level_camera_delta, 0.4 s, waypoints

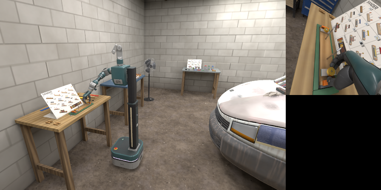R -698 720 1792, 1 100 -1, -74 0 -67, 29, tips 15 25 124, 24 69 125, 6 69 125, -10 41 64, -21 39 58. Base. Camera 768, 0 33 94, 100 0 0

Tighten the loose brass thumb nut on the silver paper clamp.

R499499499499501500491t500504500i500495500m500495500r500500502l500500502 B500500500
